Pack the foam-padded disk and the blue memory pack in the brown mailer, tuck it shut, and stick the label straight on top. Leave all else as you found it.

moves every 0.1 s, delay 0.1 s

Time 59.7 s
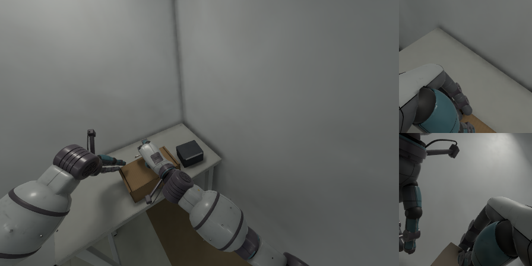C541 R441629370450557565465418545000t522549652i529564654m506566653e571655268 L410640364545571554588453489015t521459654i530424655m506424655e365623231

R502510497503505506500t501515495 L525499516e515507524
R503517495502504505500 L532500520e521511530
R504517496 L531498521e522510530
R505519495 L532500521e522509529
R506517494 L531500520e522508528
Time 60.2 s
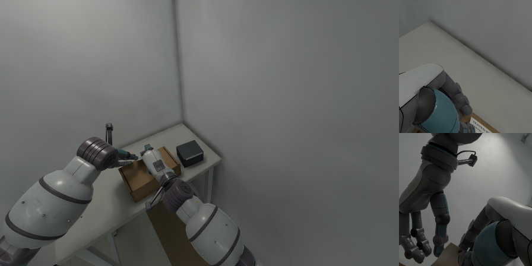C541 R443636369449552569472415544000t522549652i529564654m506566653e564660252 L423640373545571554588453489015t521459654i530424655m505424655e372627243

R507517492500501500500 L527502517e520507523
R506518491 L523504514e518506519
R505516493 L519506512e515505514
R505516494 L516508510e512505510
R503510496 L510510507
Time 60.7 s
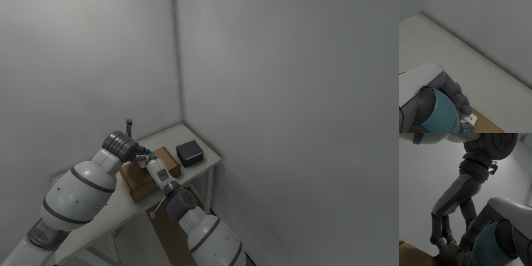C541 R446644365449552569472414544000t522549652i529564654m506566653e562662241 L436641381545571554588453489015t521459654i530424655m505424655e383630255

L506510503
L502510501
L500511500
L500507500
L501506500
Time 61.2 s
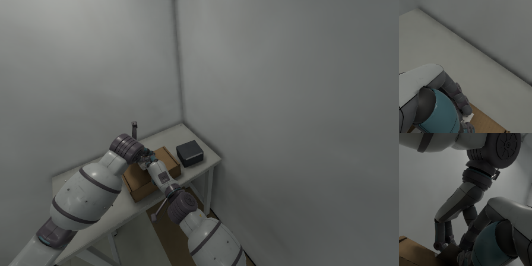C541 R446646364449552569472414544000t522549652i529564654m506566653e561662238 L438646383544571555588454489013t521459654i530424655m506428653e385632256

Lm500496502
R500500501 Lm500495502
Lm499494502
Lm499493503
hold
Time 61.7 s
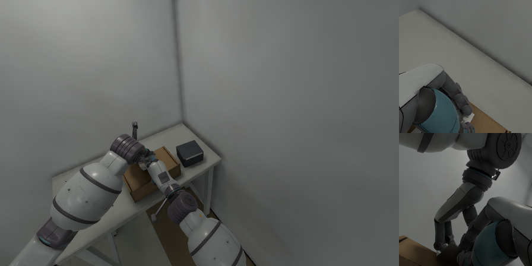C541 R446646364449552569472414544000t522549652i529564654m506566653e561662238 L438646382544572554588454489013t521459654i530424655m507428653e385632256

R500500502 Lm499492503
hold
Lm499492503
Lm499491503
hold
Rt500508497i500493497m500498499 L500506501m498491503
R500499502t499500500i500499500m500499500 L500507501m498490503
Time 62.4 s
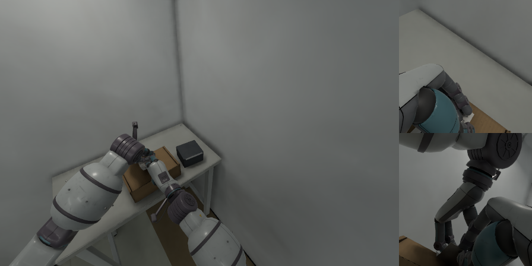C541 R446646364449552569472414544000t522549652i529563654m506566653e561662238 L438645383544571554588454489014t521459654i530424655m506427654e385632256

Rt500499500i500501500m500501500 L500508501
R500499501 L500509500
R500499501t500499500i500501500m500502500 L500510500m498489503
Rt500499500i500502500m500502500 Lm498488504
R500498501t499495500i500505500m500506500
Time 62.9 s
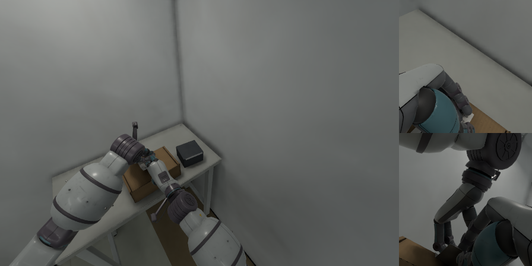C541 R446646364449552569472414544000t522547652i529565654m506567653e561662239 L438646383544571555588455489013t521459654i530424655m506428653e385632256

R500498501t499489500i500512500m500510501 L501509500m498486505
R500498501t499484500i500515501m500513501
R501499500t499485500 Lm498485505
R502499498t498488499
R503499497t498494499 Lm498485505
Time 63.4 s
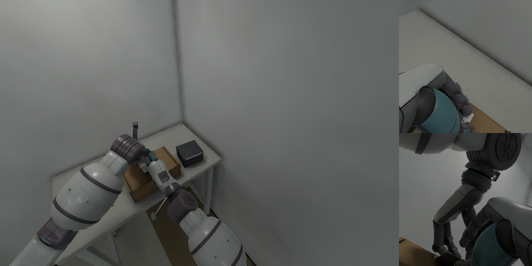C541 R446645364449552569472414544029t522530653i529580655m506580654e562662239 L438646383543572555588455489013t521459654i530424655m506428654e385632256

R504498495m500501500 Lm498484505
R505498493t498500500i501501500 Lm498483505
R506498492t498502500
R507499492t498504500 L500509501m498482505
R508499491t498504499 Lm498481505
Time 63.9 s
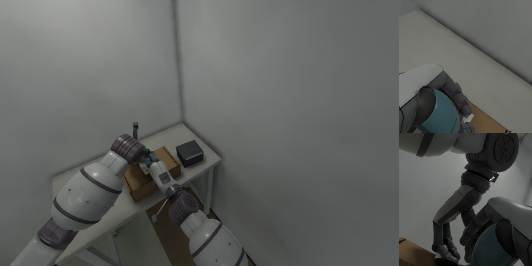C541 R447645363449551569473414543036t522525653i530582655m506582654e562662237 L438646382544572554588454489013t521459654i530424655m506428654e386632256

R509499488t498504499 Lm499480505
R510498487t499504499
R509500489t501503500 Lm499479505
R506502494t501503501 Lm499480505
hold
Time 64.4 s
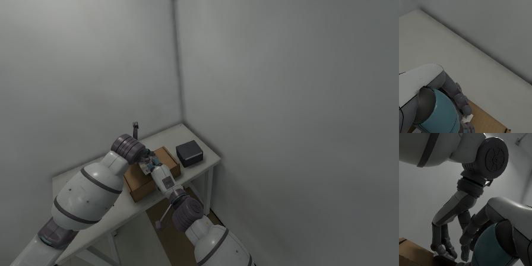C540 R452644357449551569472414543031t520531652i530582655m506582654e567662233 L438646383544572554588454489014t521459654i530424655m506426654e385632257

hold
hold
hold
Lm499480506
hold
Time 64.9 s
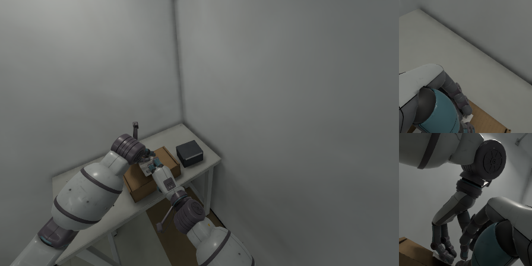C540 R453644356449551569472414544029t521533653i530582655m506582654e568661231 L438646382544572554588454490014t521459654i530424655m506426654e385632256

R498503502
hold
Lm498480505
hold
Lm498479506
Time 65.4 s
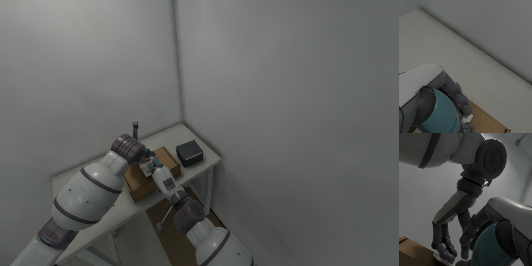C540 R452645356449552569472414544029t521533653i530582655m506582654e568662231 L438645382544572554588454490014t521459654i530424655m506426654e385632256

Ri500501500m500501500 L498510502
R508500496t501496500i500504500m500504500 L502508497
R521497489t501493500i500508500m500508500 L507505491
R535494490t500490500i500510500m500510500e539493493 L512506484e500505489
R544490496 L516507479e500506488
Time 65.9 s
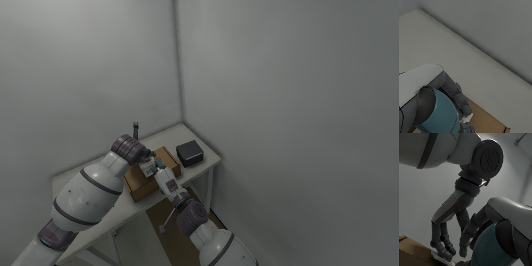C541 R457644353449552569472415544035t521530653i530586655m506586654e573661228 L440645381544571555588454489016t521459654i530424655m506421656e386633255

R547490500 L518509478m497487503e502507487
R545491502 L518510478m497491502e504508488
R537492502 L518511479m497493502e505509489
R529494502 L516510482m497495502e505508490
R516496501 L508509492m497496502
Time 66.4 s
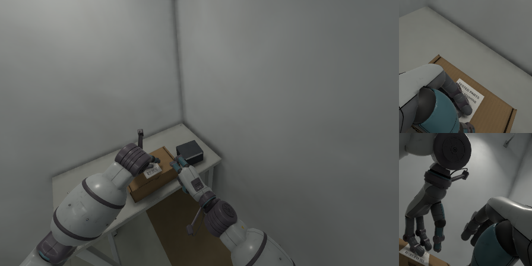C541 R480639352449552569472415544050t521523653i530593655m506593654e596655228 L447645370544571555588455488019t521459654i530424655m506417656e386635251

R506499501 L498508504m497496502
L491507513m498497502
L488506517m499495502
L486505519m499494502
L486505518
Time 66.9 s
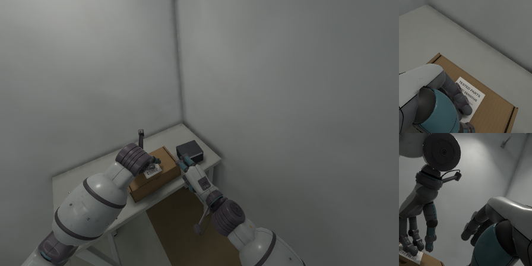C541 R484638352449552569472414544050t521523653i530593655m506593654e600653227 L446646372544571554588454489015t521459654i530424655m504425655e387635252

L486504518m500492503e495495505
L486504518e495494505
L486504517e496495504
L487504516m500491502
L491505511
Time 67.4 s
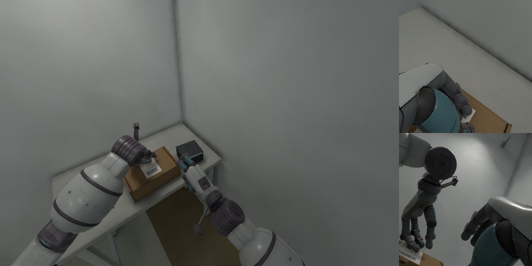C541 R484637353449551569472414544050t521523653i530593655m506593654e600653227 L440645381544571554588454489014t521459654i530424655m505425655e385632256

L495505506m501491502
hold
hold
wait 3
R500501500 Lm499491503
hold
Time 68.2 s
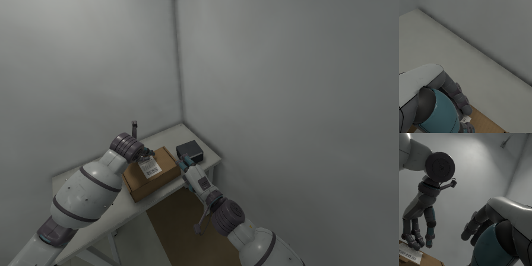C541 R484638352449552569472414544050t521523653i530593655m506593654e600653227 L437645383544571554588454489014t521459654i530424655m506425654e385632257

hold
R500501501
hold
L499499500t500502500i500498500m499489502
L499485498t500506500i500495500m499485502
L499470492t500509500i500491500m499482501e493493504
L499461481t500511500i500490500m500491499e489490500
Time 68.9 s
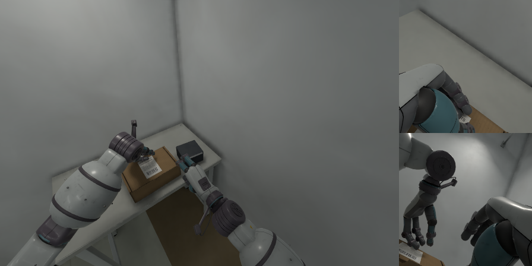C541 R484638352449552569472414544050t521523653i530593655m506593654e600653227 L437643383544571554588453489022t521461654i530423655m505416656e385631257

L499461470t500511500i500489500m501496498e487492495
L500464466t500510499i500490500e487494493
L500470468e489495493
L500475475i500497500e492495495
L499483482e494496497
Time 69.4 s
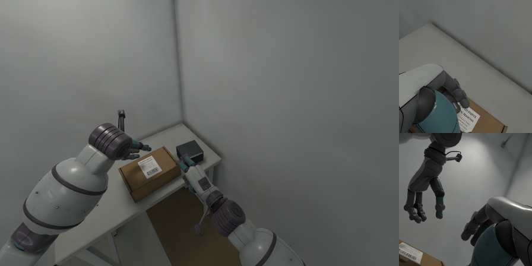C541 R484638352449552569472414544050t521523653i530593655m506593654e600653227 L437623369544571555588453489049t521476653i530407655m506407655e379627255

L500493491
hold
hold
L500500500
hold
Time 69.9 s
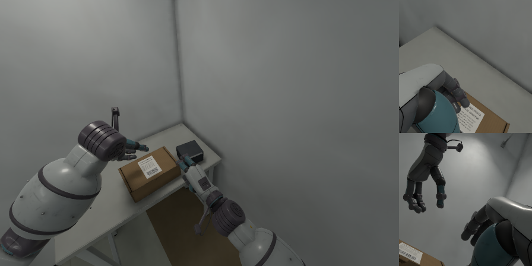C541 R484638352449552569472414544050t521523653i530593655m506593654e600653227 L437619364545571555588453489050t521477653i530407655m506407655e378626254

hold
hold
L500501500
hold
hold
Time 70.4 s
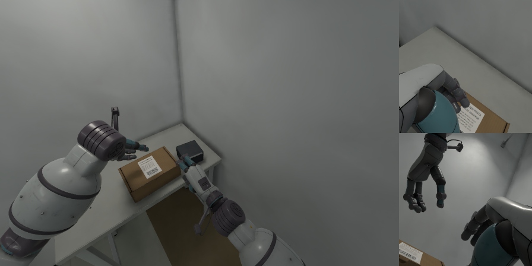C541 R484638352449552569472414544050t521523653i530593655m506593654e600653227 L437619364545571554588453489050t521477653i530407655m506407655e378626254

hold
hold
hold
hold
hold
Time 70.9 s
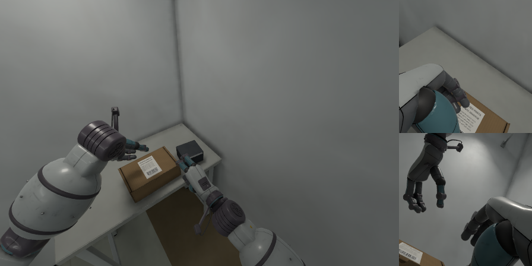C541 R484638352449552569472414544050t521523653i530593655m506593654e600653227 L437619364545571554588453489050t521477653i530407655m506407655e378626254

done
